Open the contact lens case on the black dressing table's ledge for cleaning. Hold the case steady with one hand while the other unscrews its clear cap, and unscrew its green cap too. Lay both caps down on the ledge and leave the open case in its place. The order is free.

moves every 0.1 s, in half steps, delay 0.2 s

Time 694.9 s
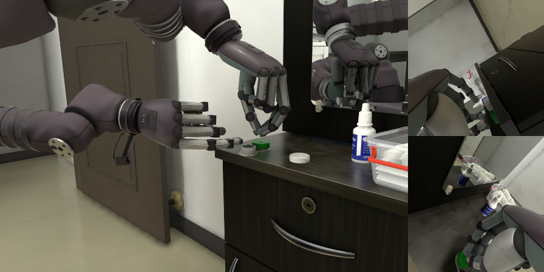C512 R525532409503600502588499453000t512538640i524544640m505547641r491533565l478532559e478481327 L510535408596514526474499597043t515499639i515417641m507465580r491468570l478468563e360528437

Rl500500501
Rl500500501
Rl500500501
Ri501500500
hold
hold
Rr500499501
Rt499500500l500500501
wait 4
Rr500500501
Rt499501500
hold
hold
hold
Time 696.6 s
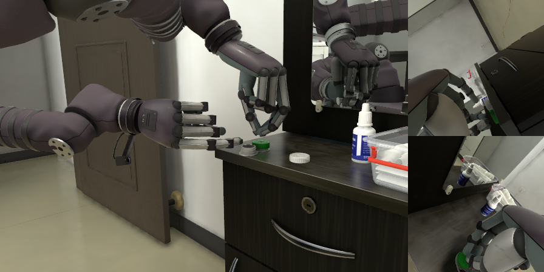C512 R525532409503600502588499453000t512537641i524545640m505547641r491532569l478531562e478481327 L510535408596514526474499597043t515499639i515417641m507465580r491468570l478468563e360528437

Rt499500500
Rr500500501l500499501
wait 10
Rm501498499
hold
hold
hold
hold
hold
hold
hold
Ri499501500
hold
hold
Ri500499500
Rm500497499
hold
Rm500498499
Ri500501500
hold
hold
Ri500499500
hold
hold
hold
hold
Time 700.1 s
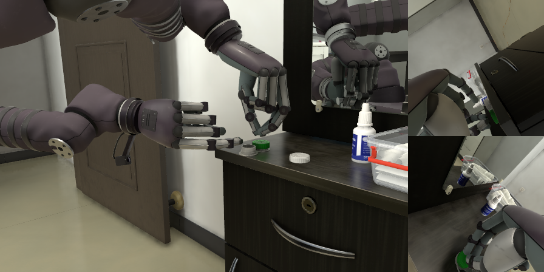C512 R525532409503600502588499453000t512537641i524545640m506547641r491532569l478531563e478481327 L510535408596514526474499597043t515499639i515417641m507465580r491468570l478468563e360528437

hold
hold
hold
hold
Rl500500501
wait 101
Rt499500500i500501500m499499499
Rt499494501i501507501m500505500e494488503
R499498499500502500500t499485501i501516501m500514500r500500501
Rt499480500i500520500m500519499e490478505
Rt501485499i499515500
R497496497500502500500i499508500m500508500e490478505
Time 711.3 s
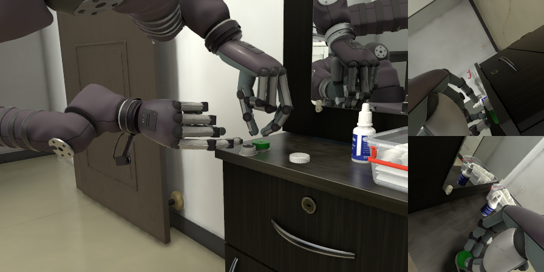C512 R525532409503600502588499452014t511527642i525556641m505556641r491532570l478531563e477480327 L510535408596514526474499597043t515499639i515417641m507465580r491468570l478468563e360528437

Rt502497499e490478508
R496498499500504500500
Rt501500499m501500500
R499498499
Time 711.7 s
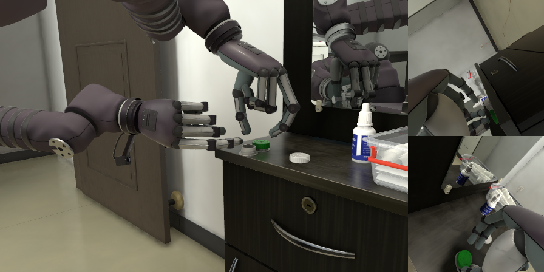C512 R525532408502600502587499452036t513516641i524567641m505567640r491532570l478531563e476476328 L510535408596514526474499597043t515499639i515417641m507465580r491468570l478468563e360528437

R499498499500502500500t501500500
Rt501500500
R499498499500502500500t501500500
hold
R499498499500502500500
hold
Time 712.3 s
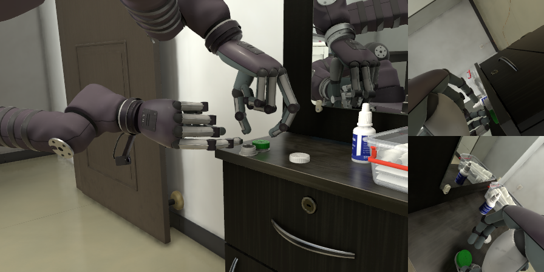C512 R525532408502600502586499450036t514516640i524567641m506567640r491532570l478531563e475475328 L510535408596514526474499597043t515499639i515417641m507465580r491468570l478468563e360528437

R497496500499502499500
hold
hold
hold
R499502499501502499500
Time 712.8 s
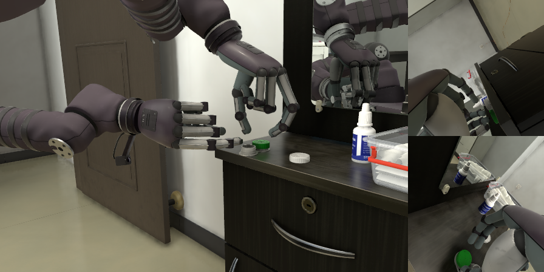C512 R525532408503600501586498449036t514516640i524567641m506567640r491532570l478531563e475475329 L510535408596514526474499597043t515499639i515417641m507465580r491468570l478468563e360528437

R497506500501504499500
R499512501500508497500e496500513
R499514501499510499500e494496519
R499516501497510497500e492494520
R500518500e495498517
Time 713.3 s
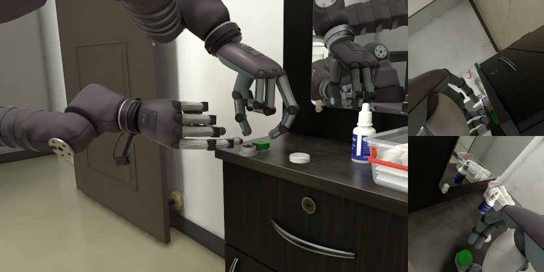C512 R525533408503600501585498447036t514516640i524567641m506567640r491532570l478531563e475475329 L510535408596514526474499597043t515499639i515417641m507465580r491468570l478468563e360528437

R499518501499504499500e496500513
R499514501
R497508500
hold
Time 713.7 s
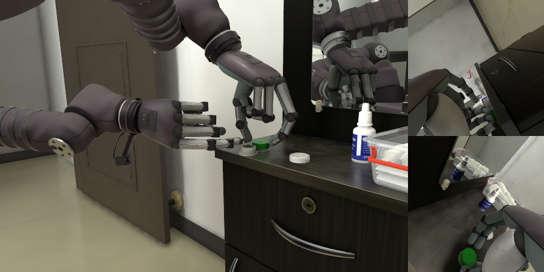C512 R525537409504600500582496443036t514516640i524567641m506567640r491532570l478531563e474475332 L510536408596514526474499597043t515499639i515417641m507465580r491468570l478468563e360528437

hold
hold
R499498499t501506500i500494500m500495500
hold
Ri500494500m500495500
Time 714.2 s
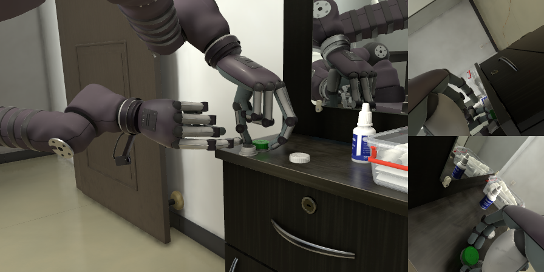C512 R525538409504600500582496443036t514516640i524567641m506567640r491532570l478531563e474475332 L510535408596514526474499597043t515499639i515417641m507465580r491468570l478468563e360528437

Rt500501500i500499500m500499500
Rt500506499i500497499m500498499r500500499l500500499
Rt501511497i499495498m500496498r500500496l500500497
Rt501514497i499494498m500494498
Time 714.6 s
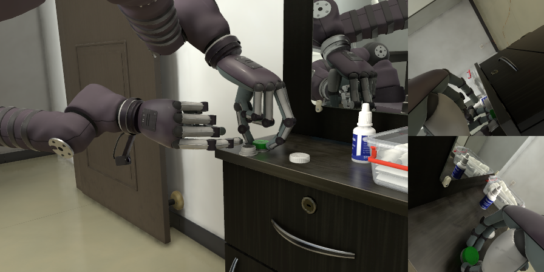C512 R525538409504600500582496443027t515521640i524561641m506563641r491532570l478531563e474475332 L510535408596514526474499597043t515499639i515417641m507465580r491468570l478468563e360528437

Ri499494498m500494498r500500496l500501497
Rt500513497i499492497m500492497r500501496l500501497
Rl500501497
Rt501514497i499492498m500491497r500501497l500501497
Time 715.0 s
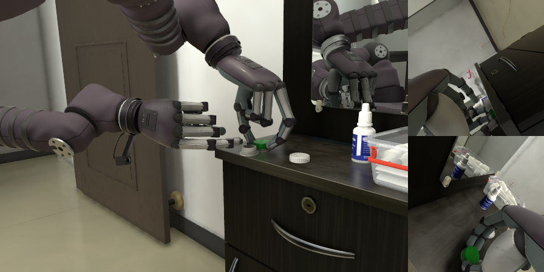C512 R525538409504600500582496443023t515524639i524560640m506562640r491532565l478532559e474475332 L510535408596514526474499597043t515499639i515417641m507465580r491468570l478468563e360528437

Rr500501497l500501497
Rr500501497l500501497
Rt501515497r500501497l500501497
R499496501501496499500
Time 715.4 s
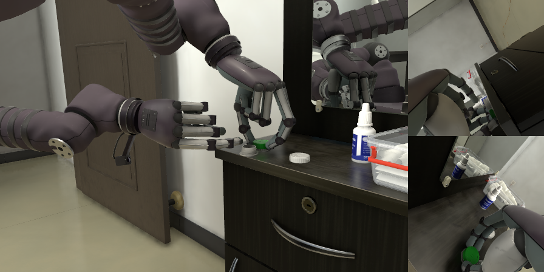C512 R525538409504600500582496443022t515523639i524559640m507562640r491534561l478533555e474475332 L510535408596514526474499597043t515499639i515417641m507465580r491468570l478468563e360528437

R497496503501490499500r500501498l500501498
R499496504500480500500 L499498499
R500498506500472500500t501514497i499494498m499493497r500502499l499501499 L500500497
R500498506500466500500t501513497i499495498 L503502497500498500500
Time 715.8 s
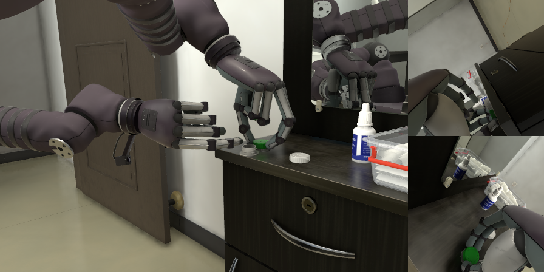C512 R525538409505600500584496446022t515523640i524559640m507562640r491535559l478534552e474474332 L510535408596514526474499597043t515499639i515417641m507465580r491468570l478468563e360528437

R500498508500462500500 L504502496
R499496510500460500500t501512497e506498470 L504502496500496500500
R499498510500460500500t500513497 L505502494
R498496509501460499500t500515496i499494498m500492497 L505502494
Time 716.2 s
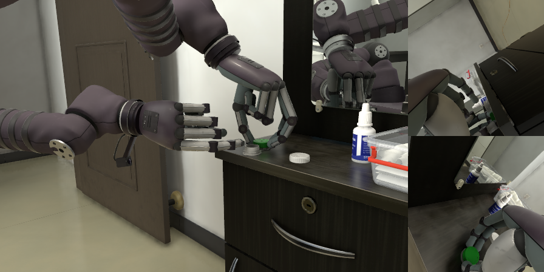C512 R525538410504600501592496462022t515523640i524559640m506561640r491537558l477535552e474473328 L510536408595514526474499596043t515499639i515417641m507465580r491468570l478468563e360529436

R500496508501462499500 L505502494500498500500
R500496508501462499500i498493498 L505502494
R500498508500462500500 L505502494500496500500
R499498507500462500500 L507502495
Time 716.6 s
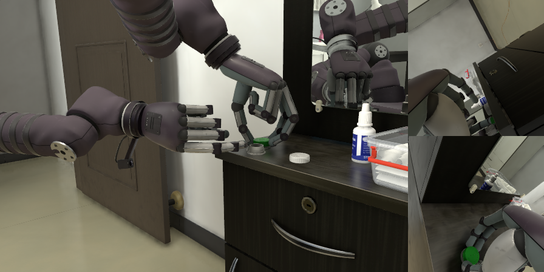C512 R526538412504600502599496483022t515523639i524559640m506562640r491537558l477535552e475472323 L512537407595514528472499596043t515499639i515417641m507465580r491468570l478468563e362531435

R499496507500464500500e504504474 L507502495
R499496507500468500500 L507502495501496499500
R500498506500472500500 L505504494
R499498504500480500500 L504502496
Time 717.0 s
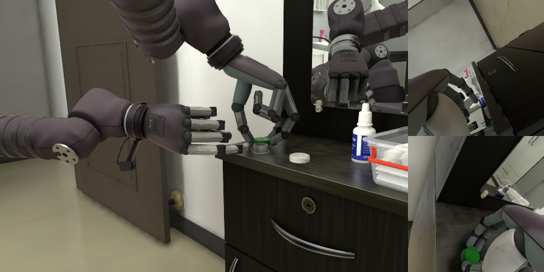C512 R526538414504600502600496506022t515523639i523559641m506562640r491537558l477535552e475471318 L513538406595514529470499596043t515499639i515417641m507465580r491468570l478468563e363534433

L503500497500498500500
hold
hold
L500498497
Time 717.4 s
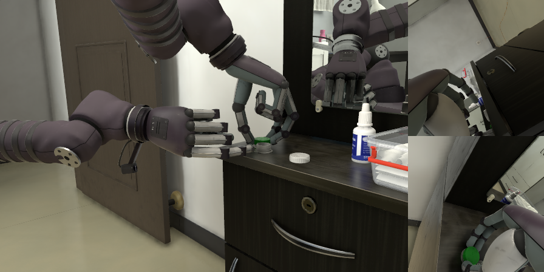C512 R526538414503600503599496515022t515523639i523559641m506562640r491537558l477535552e476471316 L514538406594514531469499595043t515499639i515417641m507465580r491468570l478468563e364536431

hold
hold
hold
Rt500511497i499495498m500494497
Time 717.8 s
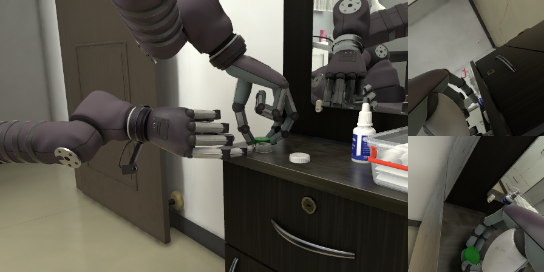C512 R526538414503600503599496515022t515523639i523559641m506562640r491537558l477535552e476471316 L514538405594514531469499595043t515499639i515417641m507465580r491468570l478468563e364537431

Rt500504499i500498499m500498499
Rt500499500i500501500m500501500
Rt500497500i500503500m500503500
Rt500496500i500505500m500505500
hold
